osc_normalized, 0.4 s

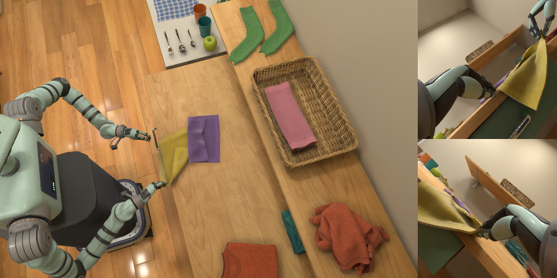R 449 -87 835, 68 24 -70, 66 23 72, 0, tips 13 32 105, 18 41 105, 7 45 107. L 431 157 811, 74 -37 -56, -50 25 -83, 0, tips 12 -35 106, 19 -41 105, 3 -40 106. Base. Camera 599 -460 2130, 8 37 -93, 96 -29 -4

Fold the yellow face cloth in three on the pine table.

[-0.001, 0.000, 0.018, -0.001, 0.008, -0.001, 1.00, 0.000, 0.000, 0.000, 0.000, 0.000, 0.000, 0.000, 0.000, 0.000, 0.006, -0.003, 0.019, 0.005, 0.016, 0.007, 1.00, 0.006, -0.043, -0.027, -0.006, 0.025, -0.015, 0.001, 0.013, -0.014, 0.000, 0.000, 0.000]
